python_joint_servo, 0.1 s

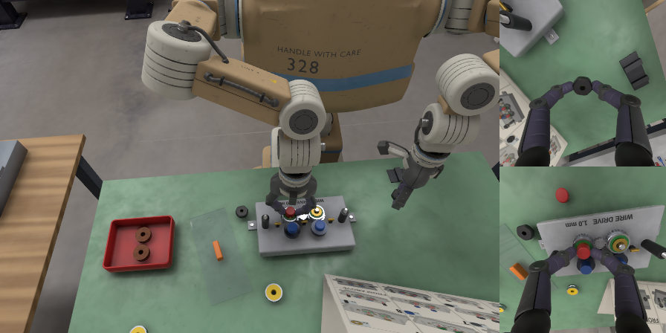R joints 111 5 -111 97 -68 17 97, 372 -93 70, 0 0 -100, 8 100 0, 20, tips 0 -17 147, 0 19 147. L joints 115 18 -109 115 -70 15 157, 341 153 88, 0 0 -100, -88 48 0, 25, tips 0 21 146, 0 -21 147. Torso joints 483. Base. Camera 702 -147 731, -56 -5 -82, -3 100 -5
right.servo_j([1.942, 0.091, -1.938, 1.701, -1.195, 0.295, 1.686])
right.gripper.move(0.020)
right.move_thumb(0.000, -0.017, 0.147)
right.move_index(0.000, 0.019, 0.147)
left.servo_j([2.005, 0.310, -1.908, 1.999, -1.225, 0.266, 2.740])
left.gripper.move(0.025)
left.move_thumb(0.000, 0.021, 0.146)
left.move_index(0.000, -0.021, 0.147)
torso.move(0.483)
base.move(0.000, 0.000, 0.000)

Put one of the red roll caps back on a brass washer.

right.servo_j([1.945, 0.090, -1.936, 1.698, -1.197, 0.300, 1.684])
right.gripper.move(0.028)
right.move_thumb(0.000, -0.022, 0.146)
right.move_index(0.000, 0.024, 0.146)
left.gripper.move(0.010)
left.move_thumb(0.000, 0.005, 0.140)
left.move_index(0.000, 0.002, 0.138)
